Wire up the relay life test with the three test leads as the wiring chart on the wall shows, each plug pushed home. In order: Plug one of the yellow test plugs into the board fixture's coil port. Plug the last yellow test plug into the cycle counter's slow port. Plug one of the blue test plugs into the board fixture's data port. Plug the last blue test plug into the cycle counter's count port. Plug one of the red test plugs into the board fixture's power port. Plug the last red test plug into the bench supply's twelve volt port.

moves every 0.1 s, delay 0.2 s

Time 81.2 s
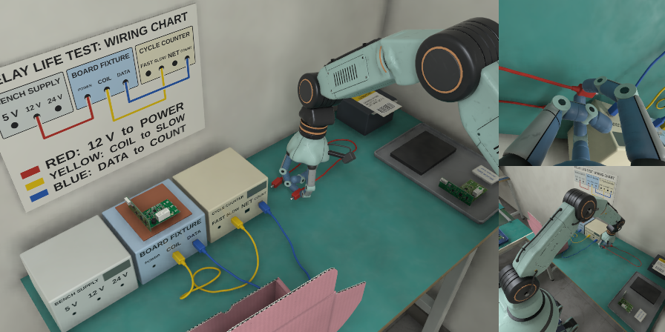C542 R531709458490598484418483445020t500528601i513502642m488503643e579595414

R488487449506524494500
R483490450506523496500
R477493451506523498500
R471495456505522501500
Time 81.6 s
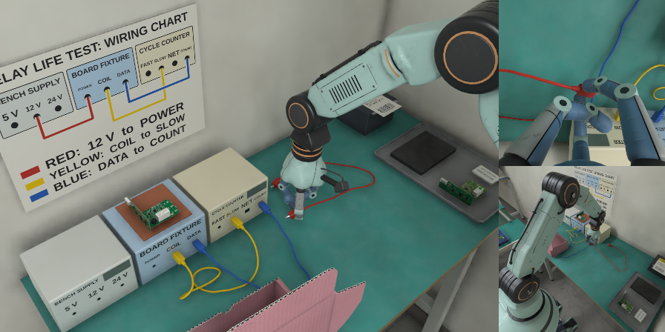C542 R526704436496600495403495477020t500529601i513502642m488503643e578582398

R466497458504522502500
R463499463504522503500
R459502466504523503500
R456503469503524504500
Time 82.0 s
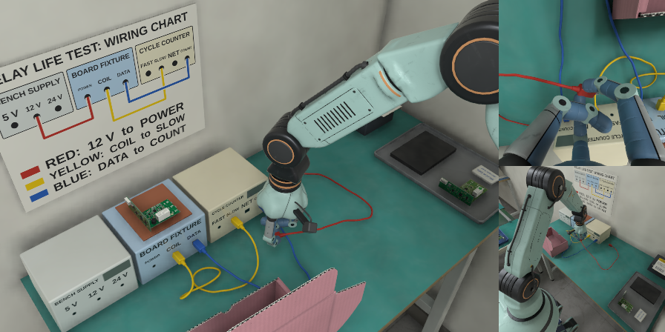C542 R512702419495600504401494509020t500529601i513502642m488503643e573580388

R455504473503525505500
R453505476504526506500
R451506478504527507500
R450507481503528509500
